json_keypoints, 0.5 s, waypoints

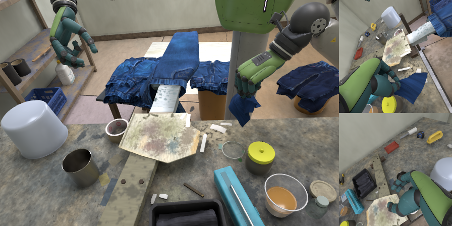R 640 -243 1150, -2 79 -61, 92 -23 -33, 32, tips 15 23 124, 23 69 126, 6 71 125, -10 40 66, -21 39 60. L 430 127 998, -1 0 -100, -64 77 1, 0, tips 15 -42 123, 16 -56 124, 7 -45 63, -10 -43 56, -22 -42 51. Camera 928 239 1393, -57 -46 -68, -55 83 -11
{"right": {"points": [642.9, -338.1, 1223.9, 616.1, -237.4, 1159.0, 664.0, -249.3, 1141.7], "thumb": [15.1, 22.7, 124.4], "index": [23.4, 69.0, 125.7], "middle": [6.4, 71.1, 125.5], "ring": [-9.8, 40.2, 66.0], "little": [-21.4, 38.8, 60.2]}, "left": {"points": [431.1, 126.6, 1117.6, 424.0, 134.6, 997.7, 436.8, 119.3, 997.5], "thumb": [14.9, -41.9, 123.2], "index": [16.1, -56.1, 124.3], "middle": [6.6, -45.4, 62.7], "ring": [-9.9, -42.8, 56.0], "little": [-21.6, -41.5, 51.1]}}

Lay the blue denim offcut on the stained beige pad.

{"right": {"points": [648.7, -403.9, 1174.6, 626.3, -283.7, 1178.6, 668.9, -284.4, 1158.3], "thumb": [15.1, 24.6, 124.5], "index": [23.4, 67.7, 125.2], "middle": [6.5, 67.8, 125.5], "ring": [-10.3, 40.2, 66.2], "little": [-20.6, 38.8, 59.8]}, "left": {"points": [539.6, -22.8, 1118.4, 532.9, -14.4, 998.4, 545.7, -29.8, 998.3], "thumb": [16.8, -56.1, 117.6], "index": [18.4, -41.4, 118.3], "ring": [-10.2, -42.4, 56.3], "little": [-21.0, -40.9, 51.7]}}
